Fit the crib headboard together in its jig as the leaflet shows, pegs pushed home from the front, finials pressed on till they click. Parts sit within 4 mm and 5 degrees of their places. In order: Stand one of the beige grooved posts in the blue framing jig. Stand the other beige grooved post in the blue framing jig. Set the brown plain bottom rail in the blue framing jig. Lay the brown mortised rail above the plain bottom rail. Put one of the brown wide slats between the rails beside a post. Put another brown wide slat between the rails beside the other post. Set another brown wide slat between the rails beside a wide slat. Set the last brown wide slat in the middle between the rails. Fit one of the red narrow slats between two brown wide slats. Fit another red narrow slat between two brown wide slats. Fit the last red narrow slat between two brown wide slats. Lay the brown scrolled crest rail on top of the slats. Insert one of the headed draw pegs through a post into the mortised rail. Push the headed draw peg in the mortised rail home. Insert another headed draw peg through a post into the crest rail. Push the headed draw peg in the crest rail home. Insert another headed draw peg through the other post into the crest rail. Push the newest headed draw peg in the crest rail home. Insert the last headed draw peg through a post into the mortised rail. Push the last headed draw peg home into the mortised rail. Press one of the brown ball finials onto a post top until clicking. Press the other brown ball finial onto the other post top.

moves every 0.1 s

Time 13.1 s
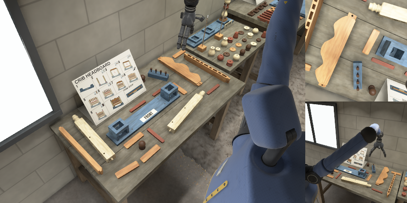C547 R551710571500600500458500409152t500408677i515590678m485590678e634602497

R501498498t500501500i500499500m500499500
R496503493501499502500t500509500i500491500m500491500
R489510485503497505500t500512500i500488500m500488500
R482520474506494509500t500511499i500489499m500489499
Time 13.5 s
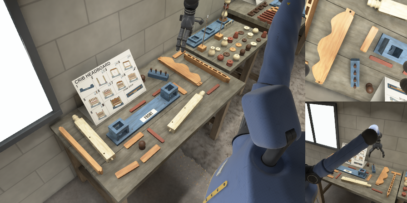C547 R548713567496600502460500408138t500419677i515579679m485579679e638605498

R475526464508492512500t500508499i500490499m500490499
R469532458510490514500t500507500i500489500m500489500
R466535455510490516500t500506500i500488500m500488500
R465536454510490516500t500506500i500488500m500488500
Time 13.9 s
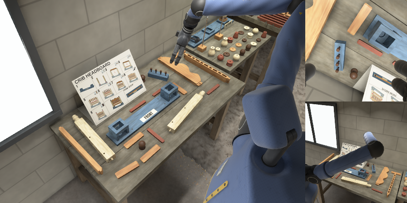C547 R535727550475596514472506404115t500428677i515566678m485566678e657620502

R464536453510489516500t500507500i500488500m500488500e532551514
R464536454510489516500t500508500i500488500m500488500e524548514
R463535454510489517500t500509500i500488500m500488500e518547514
R461533454509490516500t500509500i500488500m500488500e509549518
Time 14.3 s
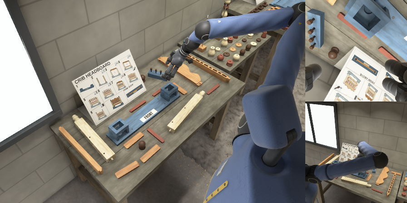C547 R520742532452585521485516402091t500437677i515551678m485551678e666638508

R459530454509490515500t500509500i500495500m500495500
R457526457508490513500t500509500i500495500m500495500
R457522459506489511500t500509500
R461517464504490508500t500504500i500499500m500499500
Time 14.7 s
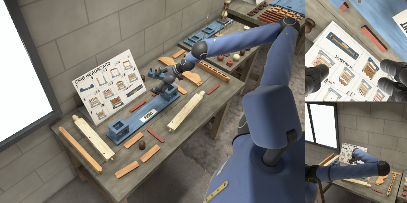C547 R502752514436574521495523403074t500448677i515545678m485545678e662662518

R471509475502492504500t500505500i500494500m500494500
R479504482501494502500t500501500i500499500m500499500
R482502486500495501500t500502500i500499500m500499500
R483503486500495500500t500504500i500502500m500502500
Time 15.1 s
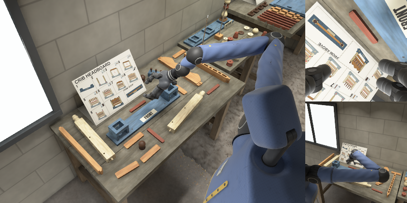C547 R493754507432572516503524403070t500451677i515543678m485543678e656686525

R482502487500495500500e480565507
R481502487500496500500e477556506
R478500484500495500500t500501500e468553504
R475501481500494499500e462553504
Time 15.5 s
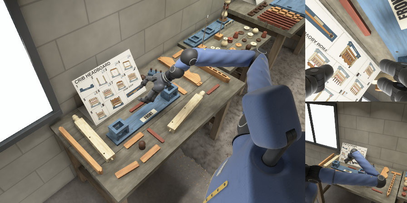C547 R485755501431572510511524404068t500454677i515544678m485544678e645713527

R473500481500494499500
R472501480500494500500
R466500474500493500500
R459500467501491500500
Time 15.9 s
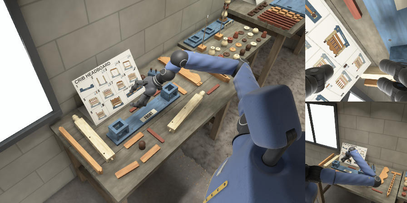C547 R472756491431572503521524405068t500454677i515544678m485544678e626731528

R454499460500493500500
R456499455498499499500
R462498454497503499500
R470497459498505499500e441506496
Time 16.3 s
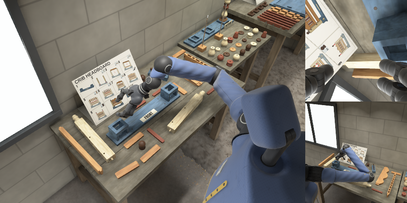C547 R455757473431573500522521405068t500454677i515544678m485544678e595743526

R478498464498506499500e456486501
R480497465498506499500e462475505
R480497465498505499500e462470504
R479498464497505499500e460468502
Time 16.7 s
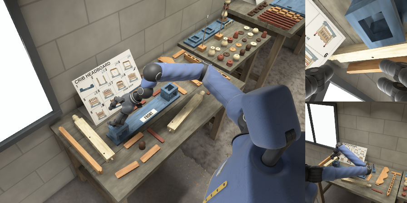C547 R446756459432573504515518403068t500454677i515544678m485544678e575735526

R479497464497505499500e459466500
R479497463497505499500e457464497
R478497462497506499500e454462494
R478498461497506499500e452460490
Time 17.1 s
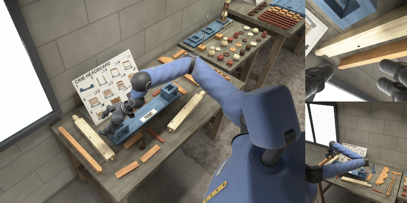C547 R437756444433574506506514401068t500454677i515544678m485544678e555719524

R476497459497506499500e449458486
R474497455497506498500e443455479
R476497457497506498500e447458477
R481497466498505499500e461463481
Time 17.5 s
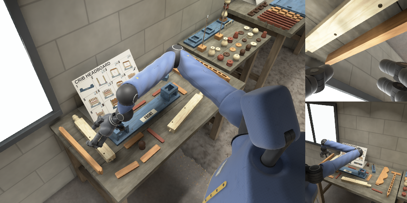C547 R427756427436576509498510401068t500454677i515544678m485544678e532700515

R489498479499503499500e478476489
R496497491e492489496
hold
hold
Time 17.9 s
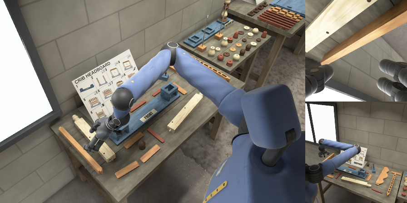C547 R425756424436577510496510401068t500454677i515544678m485544678e525693511

hold
hold
hold
R500498497
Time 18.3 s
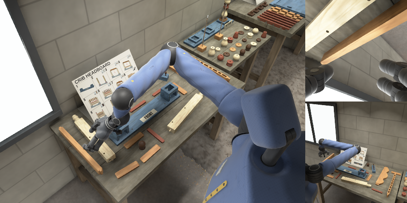C547 R425755423436577510496510401068t500454677i515544678m485544678e525693511

R501497497
hold
hold
R500499499
hold
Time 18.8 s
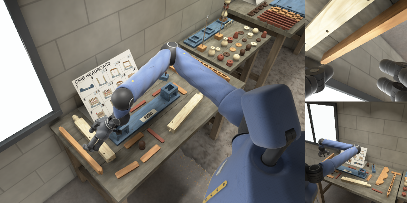C547 R425755423436577510496510401068t500454677i515544678m485544678e525693511

B501503494
B503508482
B506515467
B509522454
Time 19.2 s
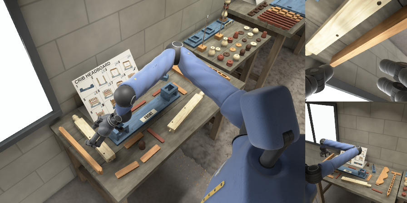C547 R427755429437576513491510401068t500454677i515544678m485544678e531693512

B512528442
B513532433
B515535427
B515536424
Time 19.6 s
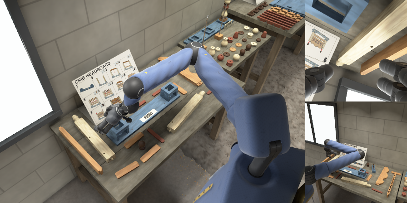C547 R439755452441576526470510405068t500454677i515544678m485544678e554693512

B515535425
B514533428
B513530436
B511525446
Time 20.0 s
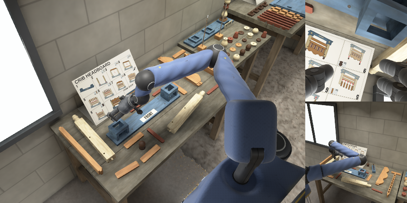C547 R454755471447576537452510413068t500454677i515544678m485544678e580693507

B508519459
B505513473
hold
hold
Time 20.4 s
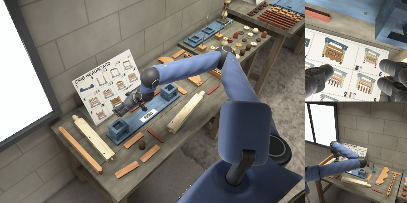C547 R460755477450576540447510416068t500454677i515544678m485544678e591693503

hold
hold
hold
R490503494500502500500e490493499
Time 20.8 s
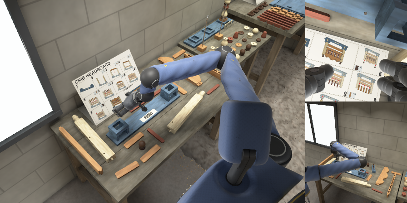C547 R460755477450576541446509416068t500454677i515544678m485544678e590693503

R480508489499503500500e475481498
R468514483498505501500e460468495
R462520479497507501500e448460490
R455517476497508501500e437451484
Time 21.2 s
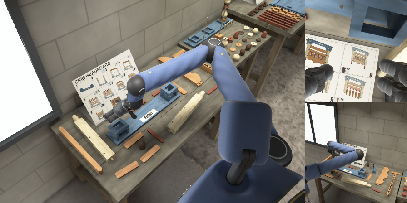C547 R446762470452577542439506421068t500454677i515544678m485544678e573680500

R453520474497508500500e431456478
R452520474497508501500e432477476
R452520474497507501500e436497476
R456519475498507501500e441495474
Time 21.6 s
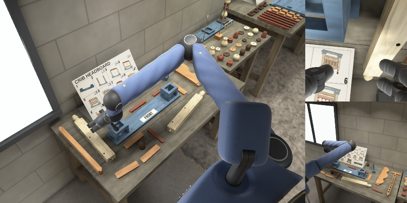C547 R426771460457579544431503428068t500454677i515544678m485544678e544668490

R461515478498506501500e447483471
R470510482499504501500e460479474
R479506487499503501500e475489483
R490503493
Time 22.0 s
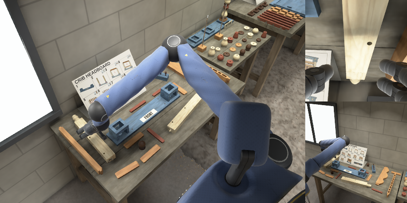C547 R415776453459579546426501432068t500454677i515544678m485544678e525661478

hold
hold
hold
R500510498
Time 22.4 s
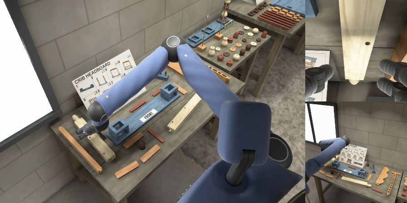C547 R415776453459579546426500432068t500454677i515544678m485544678e524661478

R499522499
R499530500
R500528500
R500522499e497516501
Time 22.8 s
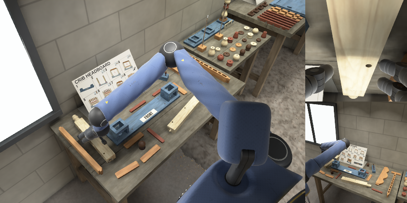C547 R415788453459579545426501432068t500454677i515544678m485544678e523669478

R501514498
R500506498
R500501499
hold
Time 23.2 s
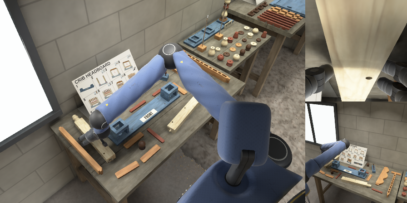C547 R415791453459579546426500432068t500454677i515544678m485544678e522672478

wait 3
R500499499
R501499500
hold
hold
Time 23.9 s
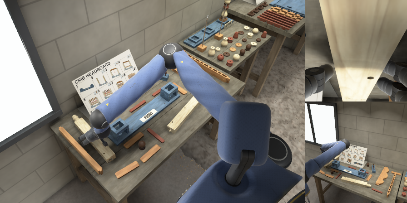C547 R415791453459579545426500432068t500454677i515544678m485544678e522672479

hold
Rt500509500i500492500m500492500
Rt500512500i500488500m500488500
Rt500512500i500488500m500488500
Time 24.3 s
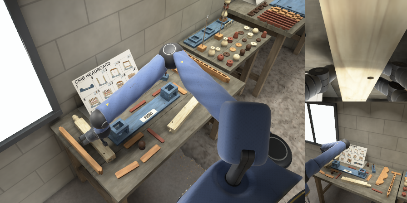C547 R415791453459579545426500432051t500463677i515537678m485536678e522672479

Rt500503499i500498499m500498499
Rt500510497i500493498m500494498
Rt500520493i500485496m500485496
Rt500527490i500479494m500479494
Rt500525491
R499493498t500527491i500478494m500478494
